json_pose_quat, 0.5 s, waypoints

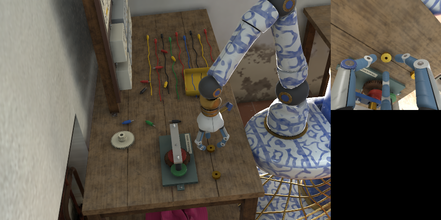R 366 49 47, 0 0 -100, 3 100 0, 49, tips 0 -33 147, 28 16 146, -28 16 147. Base. Camera 605 931 1037, -8 -74 -67, -98 18 -8
{"arm": {"position": [0.366, 0.049, 0.047], "rotation": [0.001, 0.013, 1.000, -0.001], "gripper": 0.049, "thumb": [0.000, -0.033, 0.147], "index": [0.028, 0.016, 0.146], "middle": [-0.028, 0.016, 0.147]}, "base": [0.000, 0.000, 0.000]}

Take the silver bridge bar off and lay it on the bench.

{"arm": {"position": [0.419, 0.054, 0.117], "rotation": [0.002, 0.341, 0.940, -0.002], "gripper": 0.051, "index": [0.029, 0.017, 0.146], "middle": [-0.029, 0.017, 0.147]}}
